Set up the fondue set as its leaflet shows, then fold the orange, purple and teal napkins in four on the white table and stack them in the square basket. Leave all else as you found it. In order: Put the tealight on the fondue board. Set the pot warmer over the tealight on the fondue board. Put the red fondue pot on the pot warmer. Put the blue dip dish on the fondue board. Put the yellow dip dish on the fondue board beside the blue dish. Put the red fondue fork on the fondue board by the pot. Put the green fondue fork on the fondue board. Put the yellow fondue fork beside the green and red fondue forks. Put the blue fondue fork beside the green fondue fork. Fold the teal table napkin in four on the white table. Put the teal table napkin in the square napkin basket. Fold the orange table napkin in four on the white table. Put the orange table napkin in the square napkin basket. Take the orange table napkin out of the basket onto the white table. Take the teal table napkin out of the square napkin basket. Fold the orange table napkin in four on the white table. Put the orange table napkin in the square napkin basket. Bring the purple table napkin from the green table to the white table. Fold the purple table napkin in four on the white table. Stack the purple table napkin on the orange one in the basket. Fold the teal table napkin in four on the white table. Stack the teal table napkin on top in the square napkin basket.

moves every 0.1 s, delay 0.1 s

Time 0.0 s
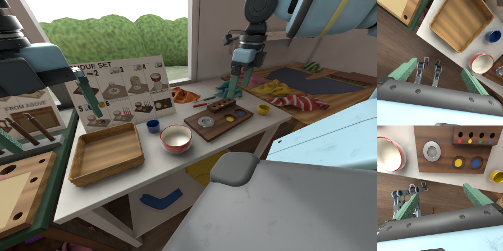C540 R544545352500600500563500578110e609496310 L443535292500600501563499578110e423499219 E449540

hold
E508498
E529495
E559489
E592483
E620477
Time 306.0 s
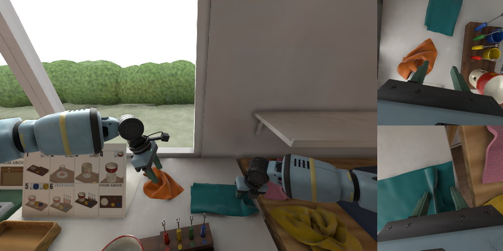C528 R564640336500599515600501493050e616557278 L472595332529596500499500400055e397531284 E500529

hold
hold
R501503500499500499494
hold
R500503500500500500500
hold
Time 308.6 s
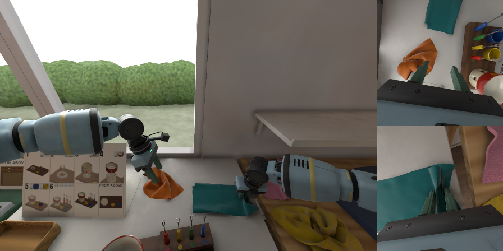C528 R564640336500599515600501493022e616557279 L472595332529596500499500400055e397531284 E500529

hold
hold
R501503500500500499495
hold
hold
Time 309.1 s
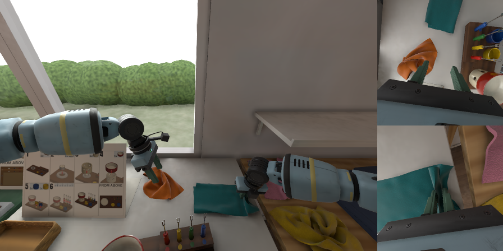C528 R564640336501599516600501493014e616557278 L472595332529596500499500400055e397531284 E500529

hold
R501503500499500500493
R501503500499500500493
hold
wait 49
R500499499
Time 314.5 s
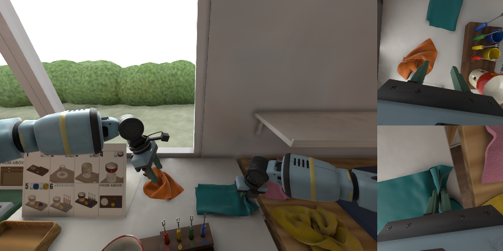C528 R564640336500599515600501493008e616557279 L472595332529596500499500400055e397531284 E500529

R499495499499500500500
R497489500499500500495
R495485500499500500500e499490502
R494484500498500500500e497489503
R494484500
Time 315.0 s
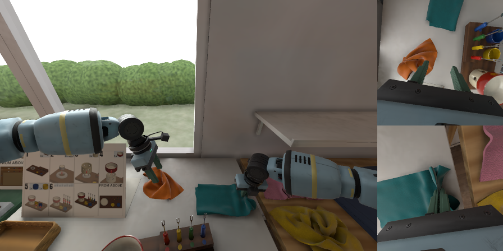C528 R563636336500599514600501493003e616555279 L472595332529596500499500400055e397531284 E500529

R493485501
R492486500
R491486500
R490487500
R492491500
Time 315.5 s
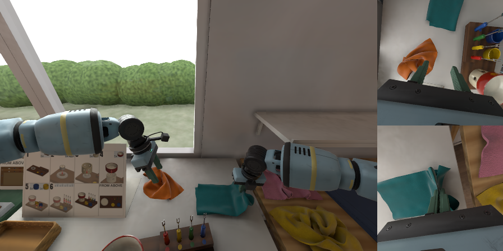C528 R559628336501599512600500493003e615551280 L472595332529596500499500400055e397531284 E500529

R494494501
R497497500
hold
R500500500500500501500
hold
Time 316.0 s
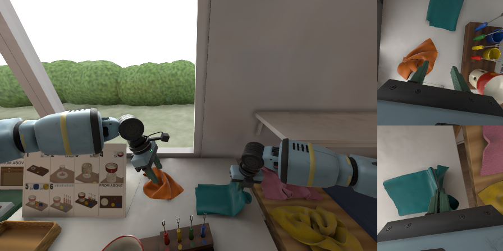C528 R557625336501599512600500493003e613550281 L472595332529596500499500400055e397531284 E500529

hold
hold
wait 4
R497496500499499498500
R492492500497499497500
R487490501496499496500
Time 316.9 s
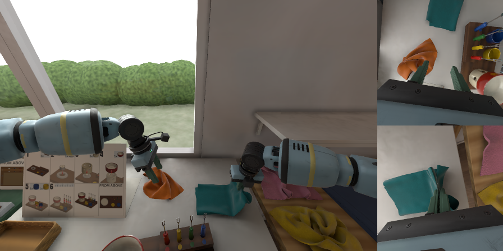C528 R557625336500599512600501493003e613550281 L472595332529596500499500400055e397531284 E500529

R484490501495498495500
R482492500495498494500e475492515
R481494500496499493500
R481498500498499493500
R480501500499500493500
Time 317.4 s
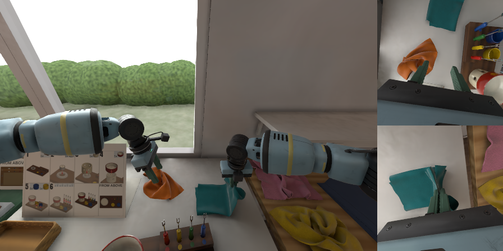C528 R548620336510599504599490496003e601547288 L472595332529596500499500400055e397531284 E500529

R481503500500500492500
R481505500500500492500
R481506500500500491500
R482507500500500491500
R484510500500500491500
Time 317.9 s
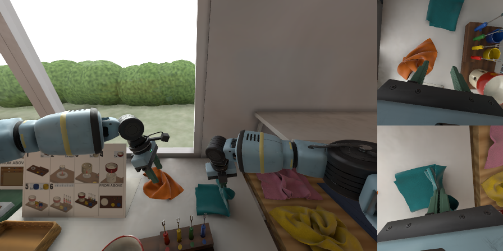C528 R537622336525597503597476496003e586547294 L472595332529596500499500400055e397531284 E500529

R485512500501500491500
R485513501501500490500
R487514501500500490500e465507503
R488515500500500490500
R489514500500500490500
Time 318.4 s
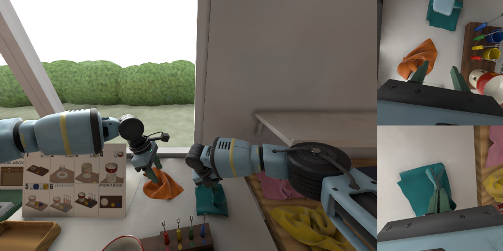C528 R530627337540592503592461496003e569551297 L472595332529596500499500400055e397531284 E500529

R492511500500500492500
R494508500500500495500
R497504500501500497500
hold
R500500500500500500500
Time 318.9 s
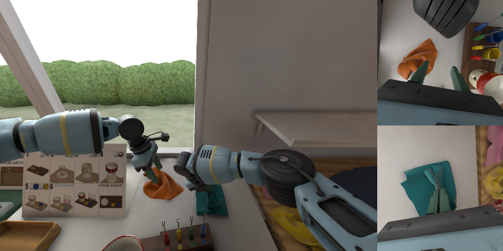C528 R525633336552585503585448496003e557556296 L472595332529596500499500400055e397531284 E500529

hold
hold
hold
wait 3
R502499500500500500512
R503497500500500500530
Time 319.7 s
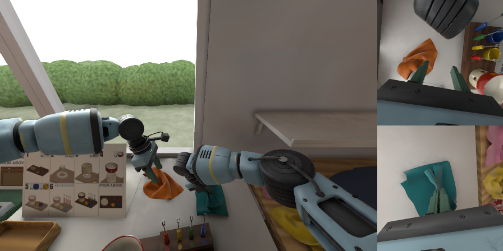C528 R525634336552585503585448496004e557556296 L472595332529596500499500400055e397531284 E500529

R502493500500500501500
R499489500500500502512
R496484500500500503500
R493481500500500504506
R492479500500500505500
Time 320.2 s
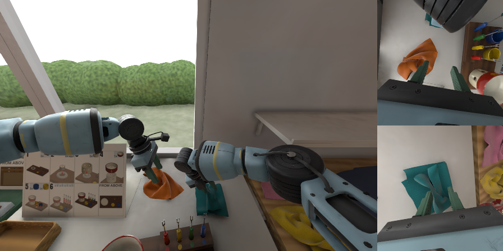C528 R525628336549587503587451496044e559553297 L472595332529596500499500400055e397531284 E500529

R493480500499500506500
R497483500500500510500
R501485500500500514500e529487500
R509487501500500515500
R513490501500499515500
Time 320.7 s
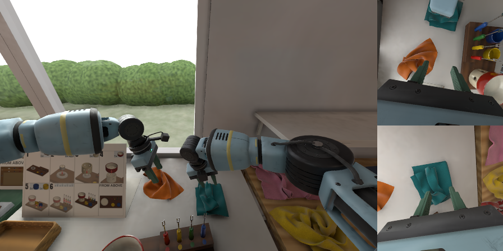C528 R523618337533594503594468496044e568547297 L472595332529596500499500400055e397531284 E500529

R516492500500499514500
R517494500500500512500
R514496501499500509500
R509498500499500506500
R504499500
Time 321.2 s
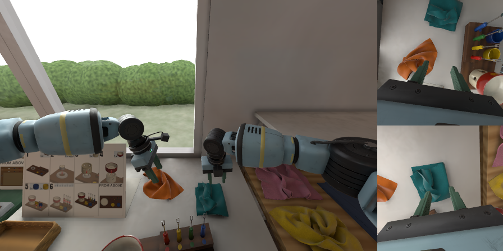C528 R531614337511599503599489497044e587545294 L472595332529596500499500400055e396531284 E500529

hold
hold
hold
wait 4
R503500500500495501503
R505500499499490501504
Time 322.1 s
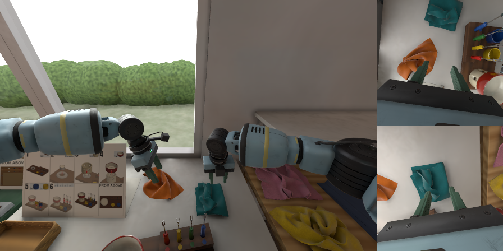C528 R532614337510599503599490498044e590546293 L472595332529596500499500400055e397531284 E500529

R507501499498486501500
R508501499498484501500e508498497
R508502498498482501500
R507501498499481501504
R506502499499481501500
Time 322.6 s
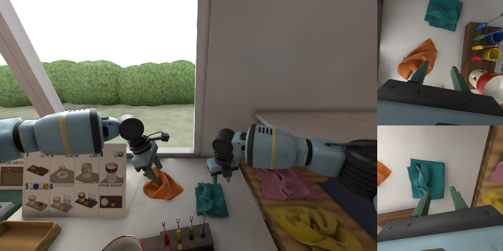C528 R535615336507600503597492523048e594545292 L472595332529596500499500400055e397531284 E500529

R506502499498482501500
R505503499498482501500
R504504499498482501503
R503504499498482501500
R503504499498482501500e503500499
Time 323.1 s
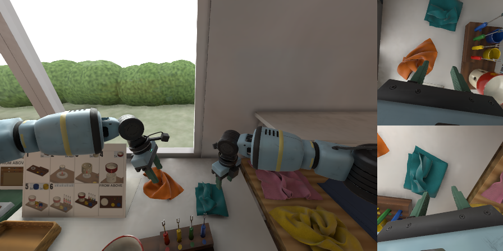C528 R538616336504600502582496558055e598547290 L472595332529596500499500400055e397531284 E500529

R503505499498481501500e503500499
R502505499498482501504e502502499
R502505499498482501500e502503499
R502506499498482502500e502503499
R501507499498482501500
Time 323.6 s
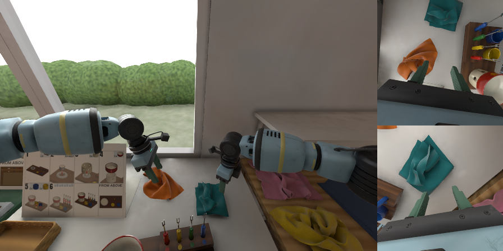C528 R540619335502600499557499582059e599548290 L472595332529596500499500400055e397531284 E500529

R501506500499482501504
R500508500498482501500
R501508500498482501500
R500508499498482501500
R500509500499482501503
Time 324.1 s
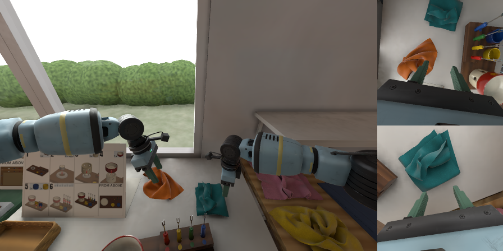C528 R540623335501600496526504596063e599551290 L472595332529596500499500400055e397531284 E500529

R500511499498482502500
R500513499498483501500
R498520500499489501500e494507502
R495526500
R495523500
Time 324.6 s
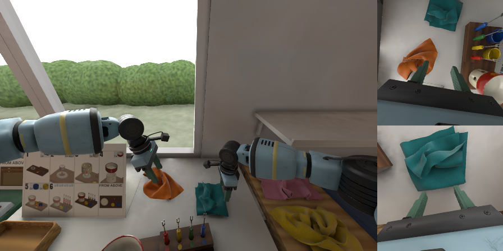C528 R539631335500600494500506600066e597555290 L472595332529596500499500400055e397531284 E500529

R497516500
R499508500
hold
hold
hold
R497500500
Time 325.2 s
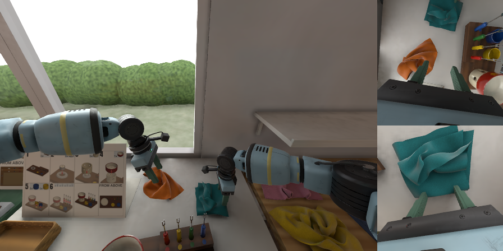C528 R538637334500600494500506600066e595558290 L472595332529596500499500400055e397531284 E500529

R493500500
R489500500
R488500500
R488500500
R487500500
